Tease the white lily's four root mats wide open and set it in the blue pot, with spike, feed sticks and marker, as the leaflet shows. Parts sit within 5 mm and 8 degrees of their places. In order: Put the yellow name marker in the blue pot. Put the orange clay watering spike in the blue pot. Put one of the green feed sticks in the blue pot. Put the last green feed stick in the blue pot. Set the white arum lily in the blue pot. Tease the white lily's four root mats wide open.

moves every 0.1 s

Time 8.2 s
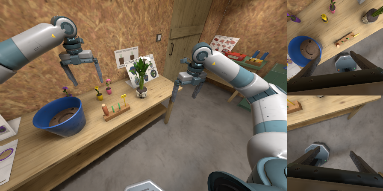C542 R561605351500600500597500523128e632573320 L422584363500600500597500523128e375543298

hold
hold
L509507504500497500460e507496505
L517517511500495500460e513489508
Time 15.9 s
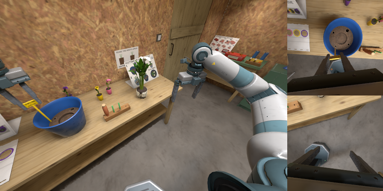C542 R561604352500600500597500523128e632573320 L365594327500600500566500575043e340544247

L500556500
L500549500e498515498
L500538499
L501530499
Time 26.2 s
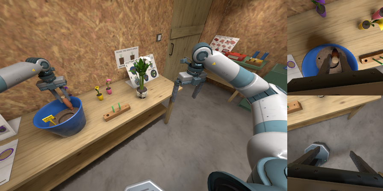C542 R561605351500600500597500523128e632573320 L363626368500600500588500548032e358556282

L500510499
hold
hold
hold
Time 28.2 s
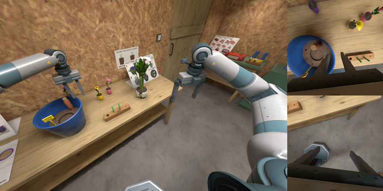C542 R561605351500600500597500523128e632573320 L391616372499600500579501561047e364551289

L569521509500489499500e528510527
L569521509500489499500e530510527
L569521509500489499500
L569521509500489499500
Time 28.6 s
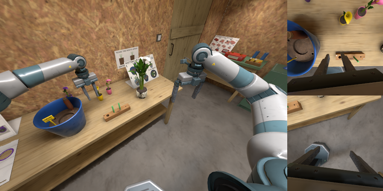C542 R561605351500600500597500523128e632573320 L413624375500600499571501571047e373554298

L569521508500489500500
L569521509501489500500
L569520509501489500500
L565523508501489499500
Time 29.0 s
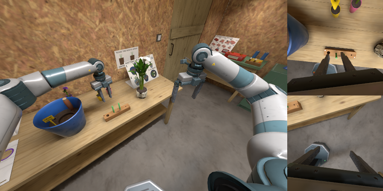C542 R561605351500600500597500523128e632573320 L435631378499600500562501579047e386558307

L561526508501490499500
L548532506501492499500
L531539503500495500500
L514541501
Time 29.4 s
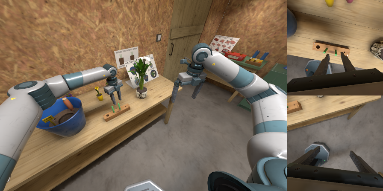C542 R561605351500600500597500523128e631573320 L450642381500600499555501584047e397564313

L504538499
L500527499
L500515498
hold
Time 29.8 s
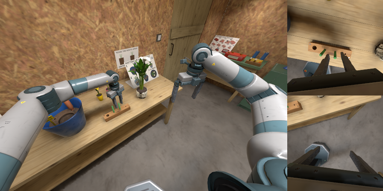C542 R561605351500600500597500523128e631573320 L451651381500600499554501584047e400570313

L500501499
L499500499
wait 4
L498499499
hold
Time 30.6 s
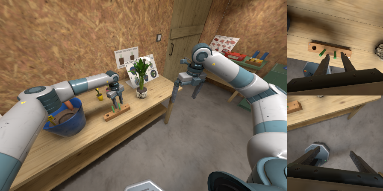C542 R561605351500600500597500523128e631573320 L450651381500600500554501584047e400570313

hold
hold
hold
L499499498501500500460
L499499498501500500460
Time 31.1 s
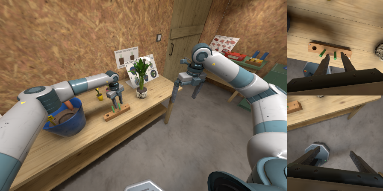C542 R561605351500600500597500523128e631573320 L450651381500600500554500584040e400570313

L499499498500500500460
hold
hold
hold
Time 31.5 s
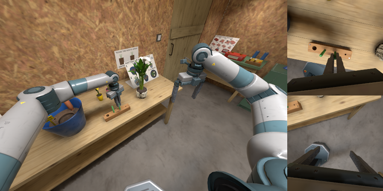C542 R561605351500600500597500523128e631573320 L450651381500600500554500584009e399570313

L499491499
L499478499
L499462498
L498450498
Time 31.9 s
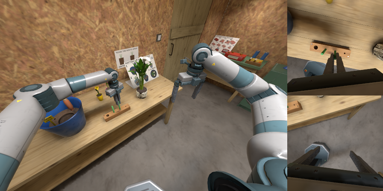C542 R561605351500600500597500523128e631573320 L450644381500600500554500584009e399568313

L494442496500499500500
L488437495
L482434493500498500500
L477433491500497500500
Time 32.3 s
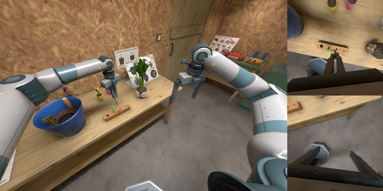C542 R561605351500600500597500523128e631573320 L447627380500600500553500585009e395557312

L471435489
L463440486499496500500
L453449483499496500500
L444460480499496500500
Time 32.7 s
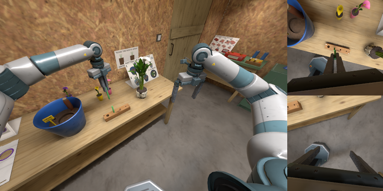C542 R561605351500600500597500523128e631573320 L434606376500600500550500587009e387547307

L438471478500496500500e460485470
L434480477500497500500
L432488476500497500500
L431493476500497500500
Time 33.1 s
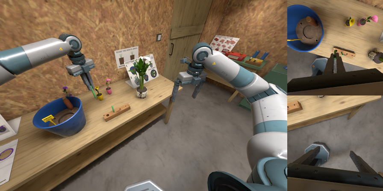C542 R561604351500600500597500523128e632573320 L414599369500600500547500589009e373542296

L431497476499496500500
L431499476
L431499476499497500500
L431499476500497500500
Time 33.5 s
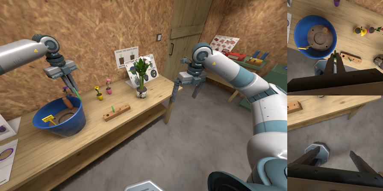C542 R561604351500600500597500523128e632573320 L395599363500600500544500590009e361543285

L431499476500497500500
L431500475500497500500e475501465
L431500475500497501500e478500467
L431499476500496501500
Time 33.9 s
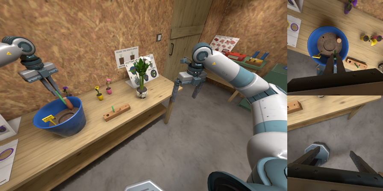C542 R561604352500600500597500523128e632573320 L370599354501600500540500592009e353544273

L433499477
L435499477500497500500
L444499480
L457499484500498501500
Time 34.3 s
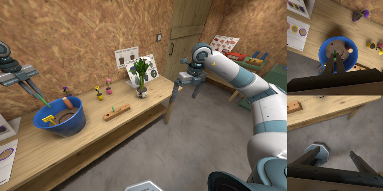C542 R561605352500600500597500523128e632573320 L350599348501600500537500593009e347545264

L472499489500498501500
L485499494
hold
L498499498
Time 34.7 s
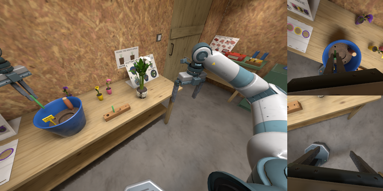C542 R561605352500600500597500523128e632573320 L344599346500600500536500593009e346546262

hold
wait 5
L502498499
hold
hold
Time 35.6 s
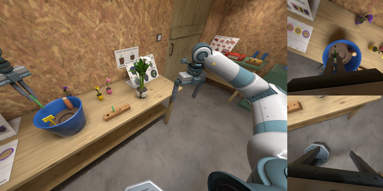C542 R561605352500600500597500523128e632573320 L344599346500600500536500593009e346545261

hold
L501499499
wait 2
L500513499
L500528499
L499546499
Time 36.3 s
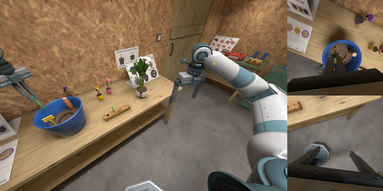C542 R561605352500600500597500523128e632573320 L344602346500600500536500593009e346547261

L499556500
L499555500
L500549500
L500538499
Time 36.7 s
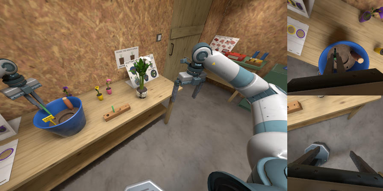C542 R561605352500600500597500523128e632573320 L344620346500600499536501593009e345554261

L501530499
L501527499
L501528499
L501530499e502509504
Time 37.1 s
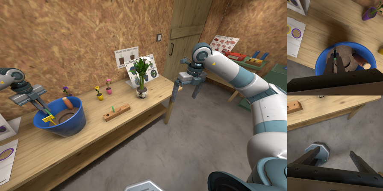C542 R561605352500600500597500523128e632573320 L344630346500600500536500593009e345559261

L500528499e502508503
L501519499e502505504
L501510499e502505504
hold
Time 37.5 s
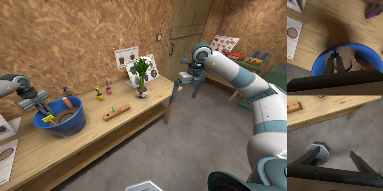C542 R561605352500600500597500523128e632573320 L344637346500600500536500593009e345561261

hold
hold
hold
L500500499500500500514
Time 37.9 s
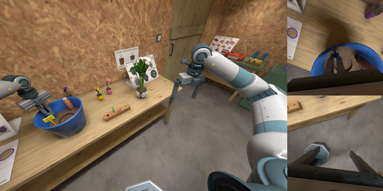C542 R561605352500600500597500523128e632573320 L344638346500600500536500593009e345562261

hold
hold
hold
L501491499
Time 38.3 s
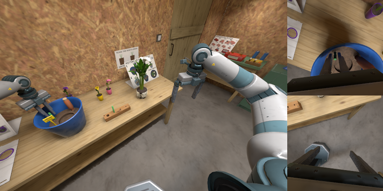C542 R561605352500600500597500523128e632573320 L344638346500600500536500593023e345562261

L501478499
L503462500
L508448501
L520446504500501500500
